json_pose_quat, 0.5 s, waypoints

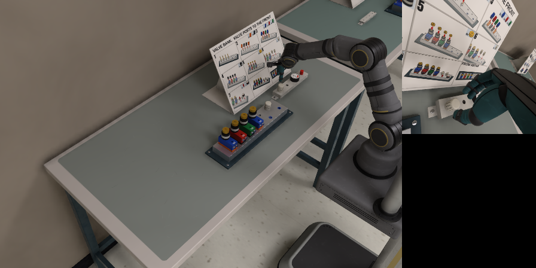R 571 -143 123, -1 0 -100, 62 -78 -1, 30, tips 13 18 105, 20 61 105, 6 61 106. Base. Camera -119 1092 1173, 48 -51 -71, -73 -68 0
{"arm": {"position": [0.571, -0.143, 0.123], "rotation": [0.002, -0.945, -0.328, 0.006], "gripper": 0.030, "thumb": [0.013, 0.018, 0.105], "index": [0.020, 0.061, 0.105], "middle": [0.006, 0.061, 0.106]}, "base": [0.000, 0.000, 0.000]}

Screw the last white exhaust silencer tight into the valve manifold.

{"arm": {"position": [0.581, -0.176, 0.084], "rotation": [0.003, -0.841, -0.542, -0.001], "gripper": 0.031, "index": [0.020, 0.060, 0.106], "middle": [0.005, 0.061, 0.106]}}
